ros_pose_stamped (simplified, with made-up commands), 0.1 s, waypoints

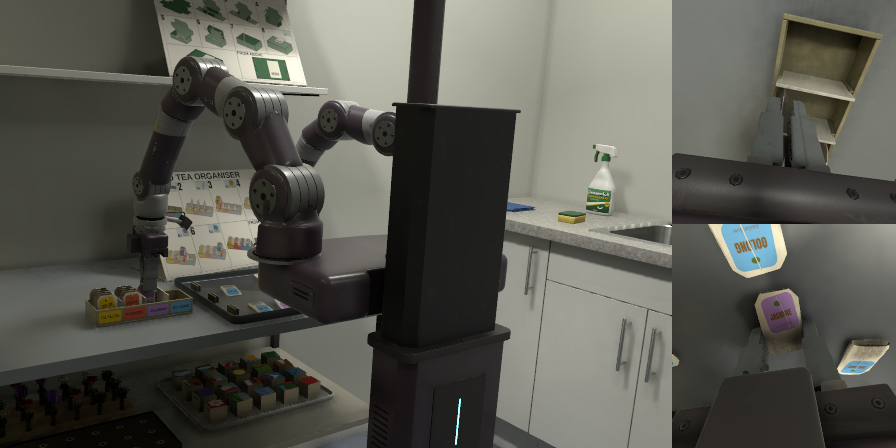R 486 -69 18, -13 1 -99, -8 -100 0, 35. L 471 286 64, 7 0 -100, -100 0 -7, 10. Base. Camera -887 774 475, 79 -58 -18, -58 -81 5
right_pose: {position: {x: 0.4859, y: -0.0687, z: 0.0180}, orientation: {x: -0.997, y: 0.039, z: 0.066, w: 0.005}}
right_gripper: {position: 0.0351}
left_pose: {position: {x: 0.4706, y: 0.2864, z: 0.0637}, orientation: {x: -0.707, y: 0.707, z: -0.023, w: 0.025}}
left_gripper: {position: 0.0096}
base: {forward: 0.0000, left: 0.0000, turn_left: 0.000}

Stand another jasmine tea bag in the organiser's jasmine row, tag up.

right_pose: {position: {x: 0.4857, y: -0.0697, z: 0.0190}, orientation: {x: -0.997, y: 0.037, z: 0.065, w: 0.008}}
right_gripper: {position: 0.0273}
left_pose: {position: {x: 0.4709, y: 0.2861, z: 0.0632}, orientation: {x: -0.707, y: 0.707, z: -0.023, w: 0.024}}
left_gripper: {position: 0.0083}
base: {forward: 0.0000, left: -0.0001, turn_left: -0.001}
